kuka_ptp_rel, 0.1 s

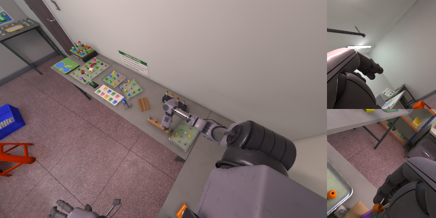R joints 2 25 83 61 -94 -104, 346 -346 113, 0 0 -100, -18 98 0, 12, tips 15 32 124, 22 59 125, 5 59 125, -12 43 56, -28 40 51. L joints -26 8 136 136 31 -134, 443 257 384, 75 26 -61, -59 -17 -79, 96, tips 15 12 123, 26 -105 124, 5 -106 125, -16 -106 122, -40 -102 103. Torso joints 666. Base. Camera 197 -56 983, 28 -42 -87, -83 -55 0

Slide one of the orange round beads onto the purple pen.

R: GRIP(0.0)
R: SET_thumb({thumb_x -1.0, thumb_y -4.8, thumb_z 2.0})
R: SET_index({index_x 0.0, index_y 2.9, index_z 1.7})
R: SET_middle({middle_x 0.0, middle_y 2.7, middle_z 1.5})
